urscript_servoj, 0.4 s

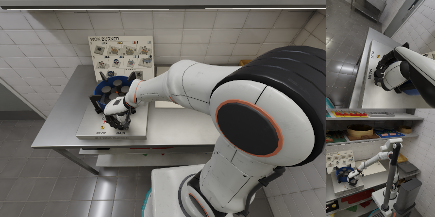R joints -32 1 132 48 30 -88, 404 330 84, -3 2 -100, 41 91 0, 29, tips 22 39 176, 34 90 177, 9 90 177, -15 61 79, -31 59 72. Torso joints 513. Base. Camera 13 149 712, 60 -6 -79, -10 -100 0
servoj([-0.5501, 0.0194, 2.3074, 0.8429, 0.5271, -1.5406])
rq_move(200)
set_thumb([0.022, 0.039, 0.176])
set_index([0.034, 0.090, 0.177])
set_middle([0.009, 0.090, 0.177])
set_ring([-0.015, 0.061, 0.079])
set_little([-0.031, 0.059, 0.072])
set_torso([0.513])
set_base([0.000, 0.000, 0.0000])

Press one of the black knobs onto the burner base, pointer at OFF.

servoj([-0.5513, 0.0443, 2.3171, 0.8945, 0.5061, -1.5872])
rq_move(228)
set_thumb([0.025, 0.073, 0.165])
set_index([0.032, 0.074, 0.172])
set_middle([0.008, 0.074, 0.171])
set_little([-0.030, 0.059, 0.072])
set_torso([0.512])
set_base([0.000, 0.000, -0.0001])
